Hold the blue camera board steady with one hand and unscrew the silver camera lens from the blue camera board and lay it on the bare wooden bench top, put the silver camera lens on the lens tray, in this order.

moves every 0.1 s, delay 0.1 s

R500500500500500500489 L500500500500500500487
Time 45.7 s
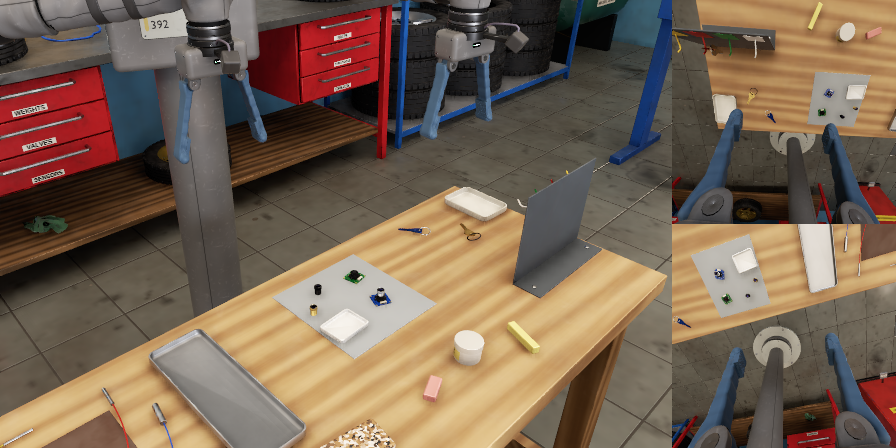C531 R454600476500600500419500441124e371547482 L553601500500600500419500441124e561553582

R503502501499500499500 L498502498500509500500
R509506503496500497478 L494506495500523500473
R519513508493499495500 L488513489500542500500
R530521512491499492467 L481521482500558500481
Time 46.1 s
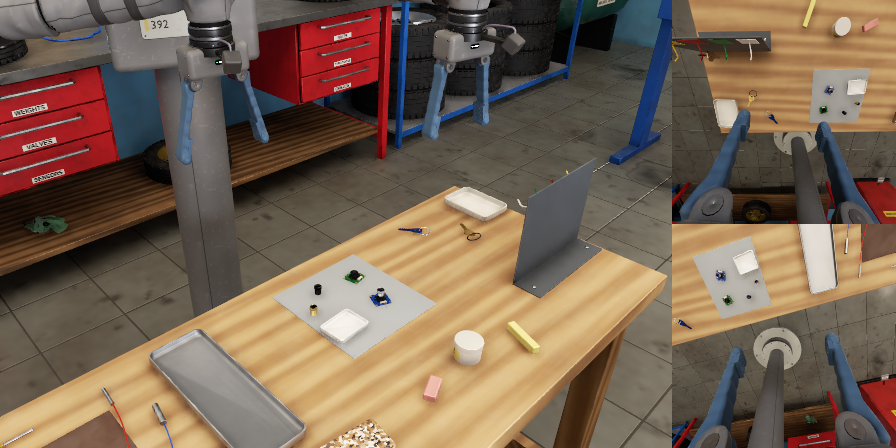C531 R455601477501600498419500441117e371548482 L552602499500600500413500451097e560554581

R538528515489499491500 L476527477500569500500
R543532517488499490489e521533506 L473532475500575500486e484536472
R544534517487499490500e523536508 L472534474500577500500e481539472
R545535517487499489488 L472535474500578500485e478542473
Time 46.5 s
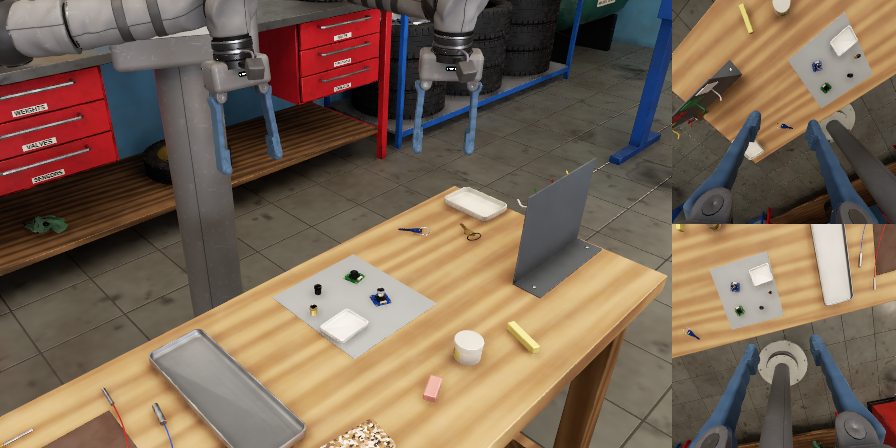C531 R468611481511598486420500440080e378557484 L544611492500600500404500529071e556564572

R544536516487499489500 L473536475499579500500
R543538515487498489488 L473537476499579500486
R543539514487498489500 L474538477499579500500
R542540513487498489488 L475540477499579500486
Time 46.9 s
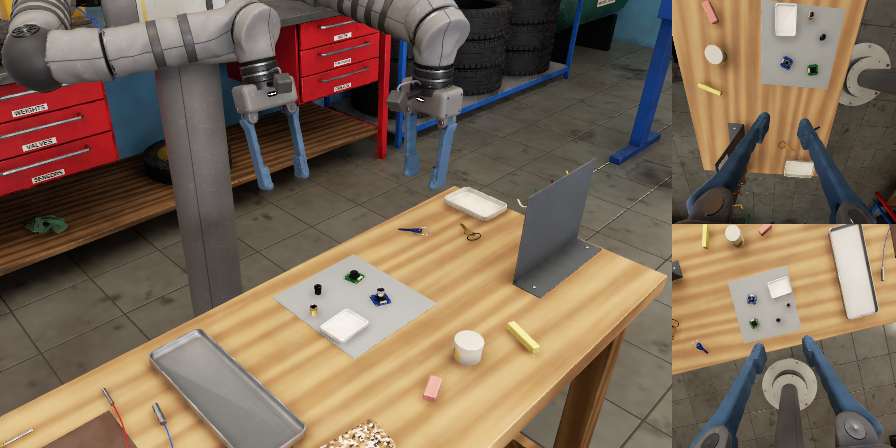C531 R479621485520595474421500439057e383565486 L537621485499600500448499585044e550574566

R540542511487499489500 L476541478499579499500e466543479
R539543509487499489500 L477542479499579499500e464543481
R537546507487499489500 L478543481499579499500e463542484
R535547504487498489500 L480544482499579499500
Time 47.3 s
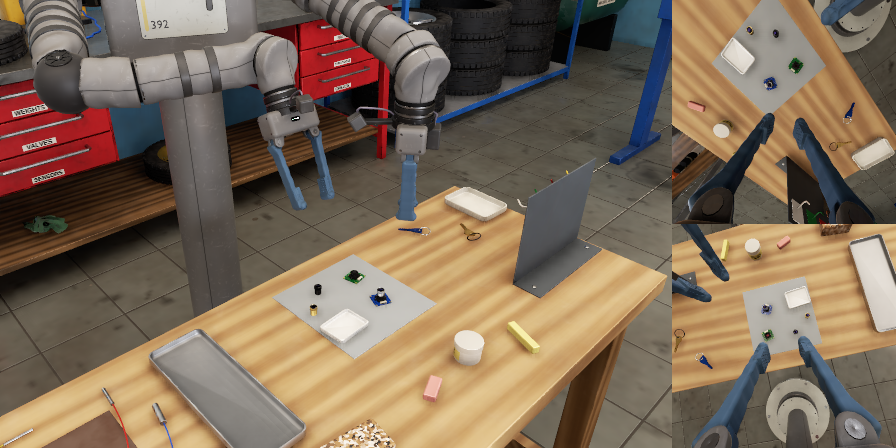C531 R493635489531587461421500438046e392580493 L529635478499600500537500593031e538589558

R532549502487498489500 L482546484499579500500
R529550500486498489500 L484547486499579500500
R524550497486499489500 L487546488499579500500
R520547495486498489500e505529520 L489543490499579499500
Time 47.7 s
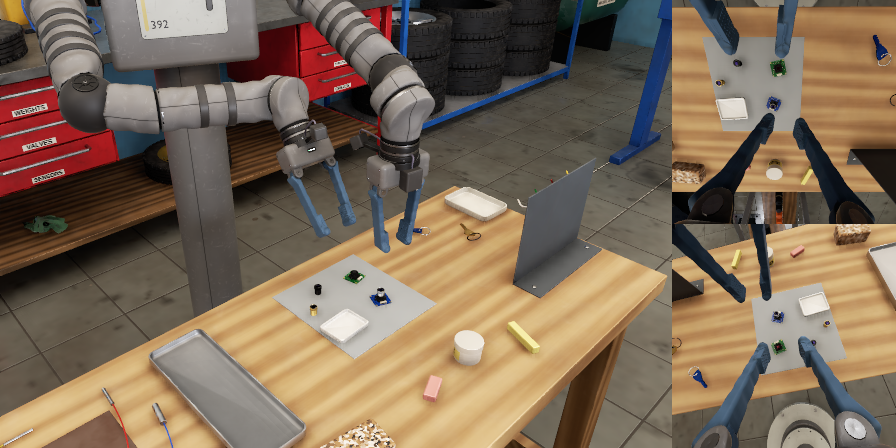C531 R502650489540577450422500437046e396591500 L524649473499600501594501535031e528598555

R514539493488498490500 L493536493499574499500
R510529494489498491500 L495527495499565499500
R505518496492499493500 L498517497499548500500
R502510497 L499509498499530500500
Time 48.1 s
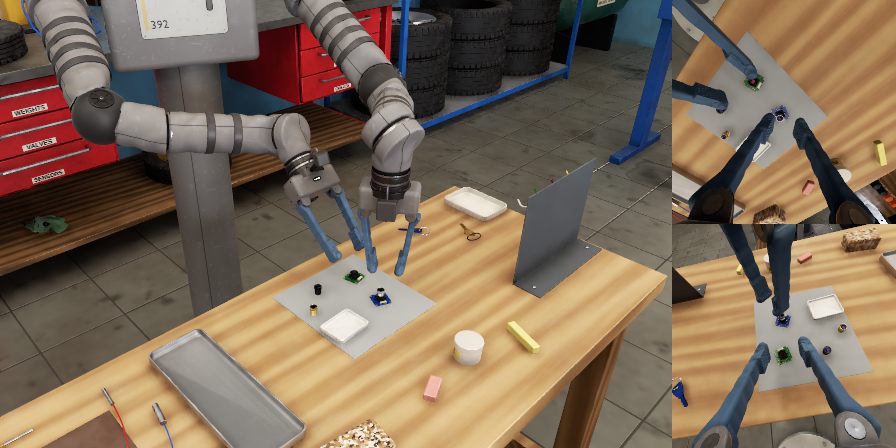C531 R506660487548566442423500436046e396597504 L522658471500600501594500466031e524601554

hold
hold
hold
hold
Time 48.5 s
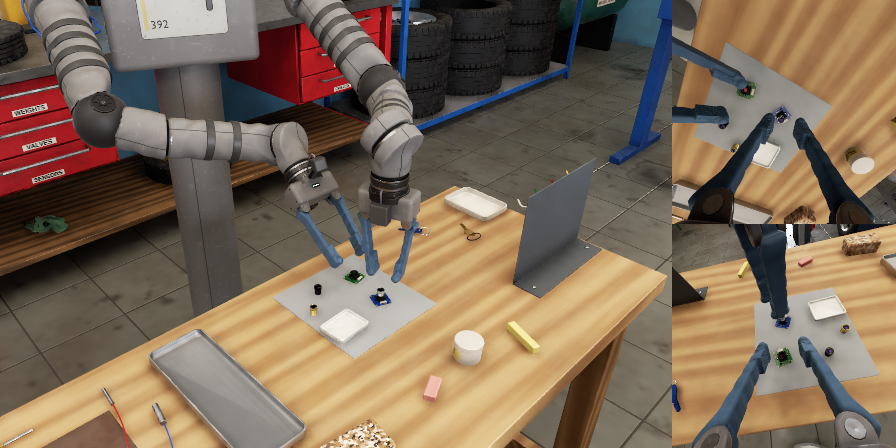C531 R506661487549564441423500436046e396598505 L522659471500600500589500454031e524602554

L500501500
R499501498 L498507499500501500500
R498503495 L496515497500502500500
R496505490 L495523496500504500500
R494506487 L495526496500505500500
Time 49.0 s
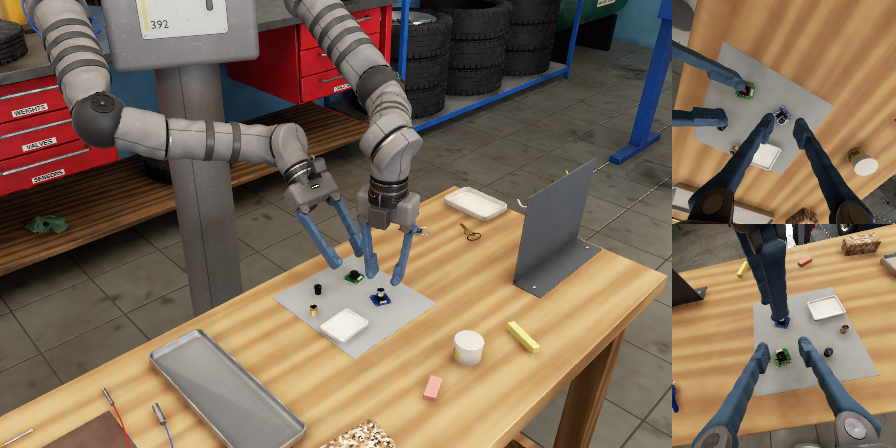C531 R506662486549564441423500436046e396598505 L521662471500600500588500453031e524602554

R495505488 L497523498500505500500
R496504491 L498517499500505500500
L499510499
hold
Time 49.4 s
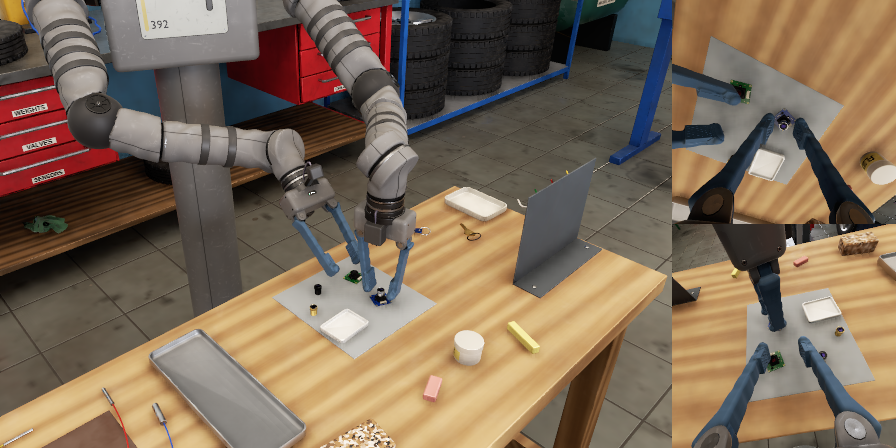C531 R505663483549564441423500436046e394598504 L520669470500600501585501448031e521604553

hold
L500500500499500500469
L500500500
hold
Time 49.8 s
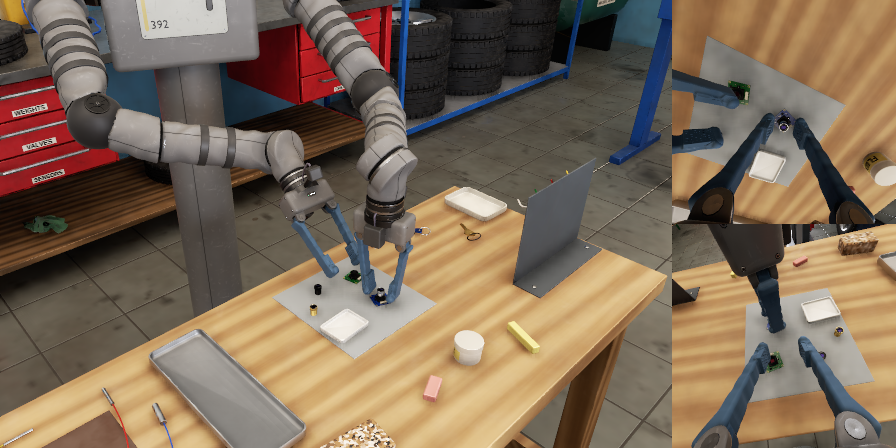C531 R504663482549564441423500436046e394598504 L520669470500600500585500447031e521604554

hold
hold
hold
hold
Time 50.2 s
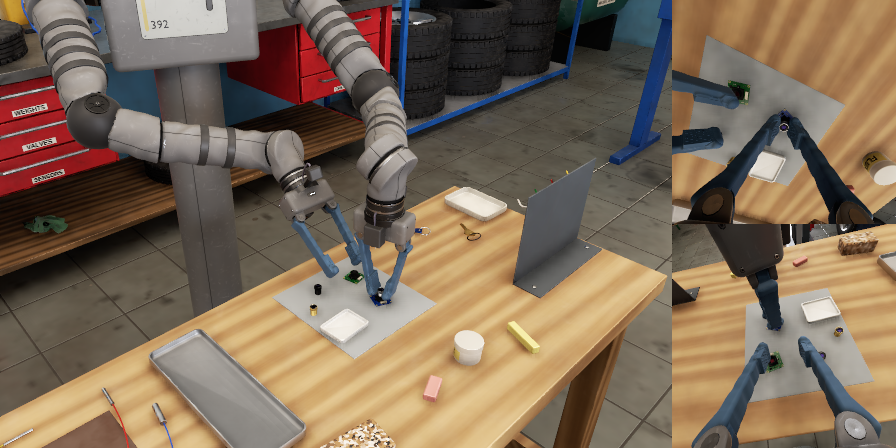C531 R504663482549564441423500436046e394598504 L520669470500600500585500447012e521604554

L499497501500496500500
L498493501500492500500
L493490503500487500500
R500501499 L488488504500484500500
R502503496 L483490506501482500500
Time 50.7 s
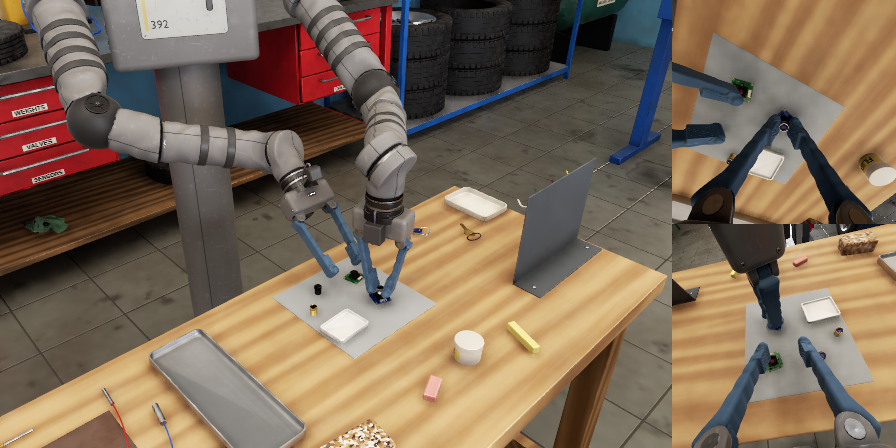C531 R504663482549564441423500436046e394598504 L519667470500600499589500455012e521604554

R505507492 L480493507501481500500
R509511489e511497504 L482496506501482500500
R512514486 L486498505500485500500
R513514485 L492499503500490500500
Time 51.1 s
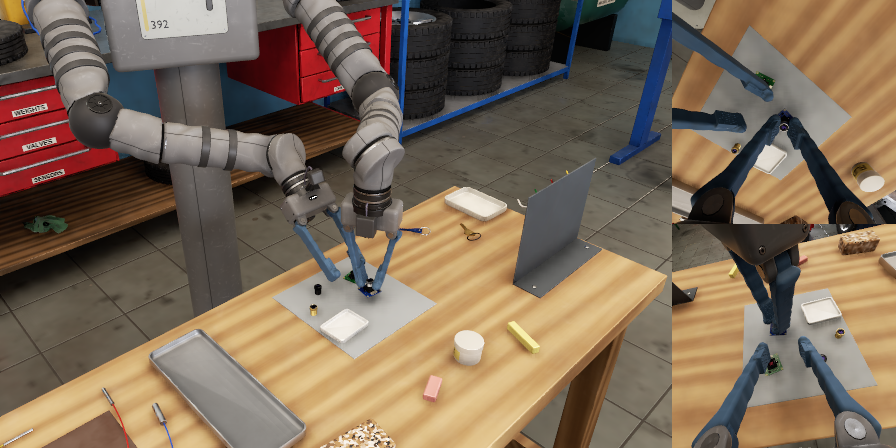C531 R506666480549564441423500436046e396598505 L514665472500600500596500473012e521606556

R512513486 L496500502
R509510489
R506506493
R503503496
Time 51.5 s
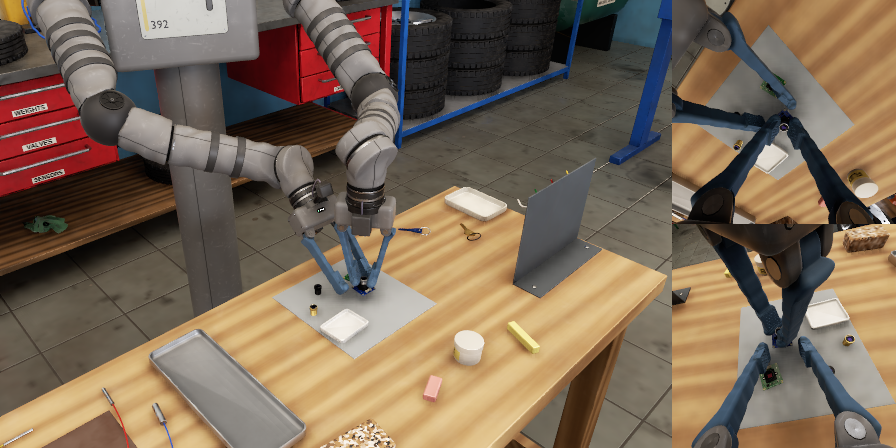C531 R510669476549564441423500436046e400598507 L512665473500600500598500479012e521606556

hold
hold
R501501500500500500460
R500501500500500500460
